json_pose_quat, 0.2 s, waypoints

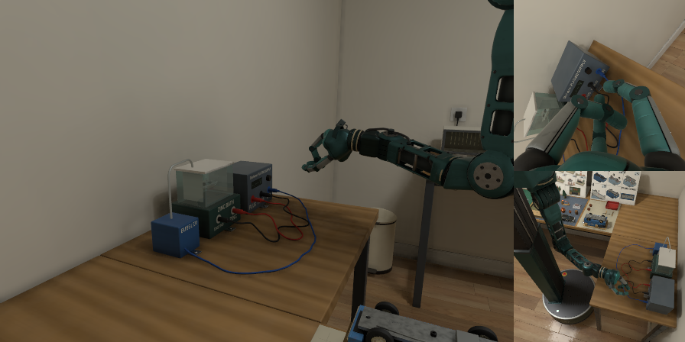R 477 -270 141, 76 -33 -56, -56 9 -82, 25, tips 0 30 106, 14 8 152, -14 8 153. Base. Camera 373 749 354, 24 -94 -23, -97 -25 -1
{"arm": {"position": [0.477, -0.270, 0.141], "rotation": [0.229, -0.533, 0.702, -0.412], "gripper": 0.025, "thumb": [0.000, 0.030, 0.106], "index": [0.014, 0.008, 0.152], "middle": [-0.014, 0.008, 0.153]}, "base": [0.000, 0.000, 0.000]}

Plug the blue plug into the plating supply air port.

{"arm": {"position": [0.479, -0.271, 0.143], "rotation": [0.230, -0.533, 0.701, -0.414], "gripper": 0.031, "thumb": [0.000, 0.013, 0.135], "index": [0.028, 0.016, 0.155], "middle": [-0.028, 0.016, 0.155]}, "base": [0.001, 0.000, 0.000]}
